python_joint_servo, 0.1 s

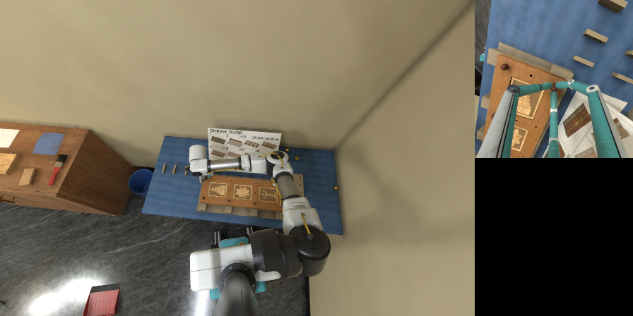R joints 62 8 -93 93 63 -85 108, 474 119 98, -2 1 -100, 93 -37 -2, 9, tips 0 -10 200, 10 5 199, -10 6 199. Torso joints 532. Base. Camera 37 -12 1236, 43 -6 -90, -13 -99 0
arm.servo_j([1.076, 0.147, -1.615, 1.616, 1.094, -1.480, 1.882])
arm.gripper.move(0.009)
arm.move_thumb(0.000, -0.010, 0.200)
arm.move_index(0.010, 0.005, 0.199)
arm.move_middle(-0.010, 0.006, 0.199)
torso.move(0.532)
base.move(0.000, 0.000, 0.000)

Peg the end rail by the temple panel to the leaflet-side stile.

arm.servo_j([1.073, 0.146, -1.617, 1.612, 1.090, -1.476, 1.881])
arm.gripper.move(0.000)
arm.move_thumb(0.000, -0.002, 0.197)
arm.move_index(-0.002, -0.001, 0.195)
arm.move_middle(0.003, -0.002, 0.193)
